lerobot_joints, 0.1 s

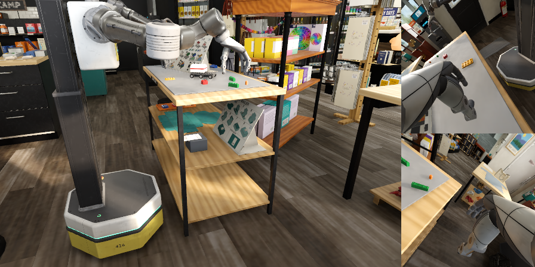R joints 40 75 -38 127 52 -75 60, 609 -345 989, 0 1 -100, 100 -1 0, 81, tips 11 2 134, 25 100 136, 6 100 135, -11 100 131. L joints 81 100 -101 114 138 -49 -81, 451 429 912, 0 1 -100, -10 100 0, 24, tips 15 -23 123, 17 -79 124, 7 -47 80, -11 -43 71. Torso joints 700. Base. Camera 82 -1403 1167, 30 87 -38, 94 -33 -2
{"right_j1.pos": 39.8, "right_j2.pos": 74.6, "right_j3.pos": -38.1, "right_j4.pos": 126.6, "right_j5.pos": 51.6, "right_j6.pos": -75.0, "right_j7.pos": 59.9, "right_grip.pos": 78, "right_thumb_x.pos": 10.7, "right_thumb_y.pos": 2.4, "right_thumb_z.pos": 133.7, "right_index_x.pos": 25.3, "right_index_y.pos": 99.6, "right_index_z.pos": 135.5, "right_middle_x.pos": 6.1, "right_middle_y.pos": 100.1, "right_middle_z.pos": 135.0, "right_ring_x.pos": -11.4, "right_ring_y.pos": 100.3, "right_ring_z.pos": 131.2, "left_j1.pos": 81.1, "left_j2.pos": 99.7, "left_j3.pos": -101.4, "left_j4.pos": 114.3, "left_j5.pos": 137.9, "left_j6.pos": -49.1, "left_j7.pos": -81.1, "left_grip.pos": 23, "left_thumb_x.pos": 15.1, "left_thumb_y.pos": -22.9, "left_thumb_z.pos": 122.5, "left_index_x.pos": 16.7, "left_index_y.pos": -79.0, "left_index_z.pos": 123.6, "left_middle_x.pos": 6.5, "left_middle_y.pos": -46.8, "left_middle_z.pos": 79.9, "left_ring_x.pos": -10.7, "left_ring_y.pos": -43.3, "left_ring_z.pos": 71.1, "t1.pos": 700.2, "forward.pos": 0.0, "left.pos": 0.0, "turn_left.pos": 0.0}

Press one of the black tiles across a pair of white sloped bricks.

{"right_j1.pos": 40.1, "right_j2.pos": 74.3, "right_j3.pos": -38.3, "right_j4.pos": 126.6, "right_j5.pos": 51.5, "right_j6.pos": -75.4, "right_j7.pos": 60.0, "right_grip.pos": 79, "right_thumb_x.pos": 10.6, "right_thumb_y.pos": 2.7, "right_thumb_z.pos": 133.7, "right_index_x.pos": 25.3, "right_index_y.pos": 99.7, "right_index_z.pos": 135.5, "right_middle_x.pos": 6.0, "right_middle_y.pos": 100.1, "right_middle_z.pos": 134.9, "right_ring_x.pos": -11.4, "right_ring_y.pos": 100.1, "right_ring_z.pos": 131.2, "left_j1.pos": 80.9, "left_j2.pos": 99.6, "left_j3.pos": -101.4, "left_j4.pos": 113.9, "left_j5.pos": 138.3, "left_j6.pos": -49.3, "left_j7.pos": -81.7, "left_grip.pos": 23, "left_thumb_x.pos": 15.7, "left_thumb_y.pos": -22.7, "left_thumb_z.pos": 122.6, "left_index_x.pos": 17.1, "left_index_y.pos": -78.2, "left_index_z.pos": 123.8, "left_middle_x.pos": 6.2, "left_middle_y.pos": -47.2, "left_middle_z.pos": 79.7, "left_ring_x.pos": -10.6, "left_ring_y.pos": -43.2, "left_ring_z.pos": 71.2, "t1.pos": 700.2, "forward.pos": 4.7, "left.pos": 31.5, "turn_left.pos": -0.2}
